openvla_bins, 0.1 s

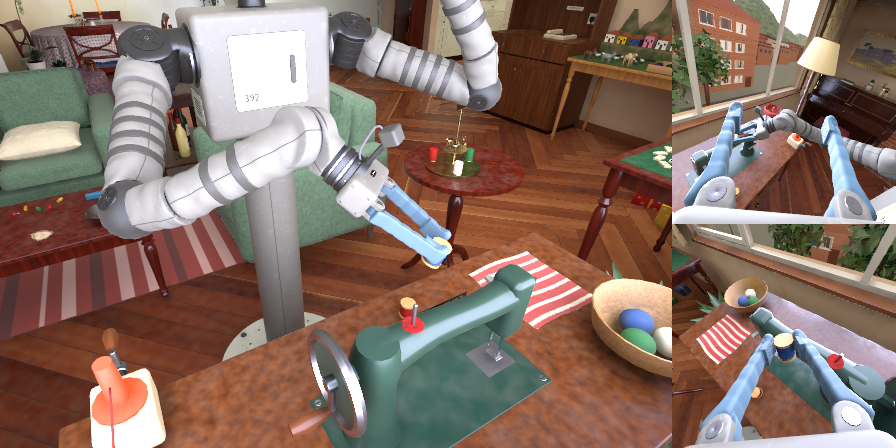R 149 29 594, 78 62 9, -30 50 -81, 28. L 112 -399 647, -42 60 -68, -91 -31 29, 124. Camera 1386, -1 -84 -55

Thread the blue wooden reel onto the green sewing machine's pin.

123 132 116 127 133 130 44 128 128 128 128 128 128 255
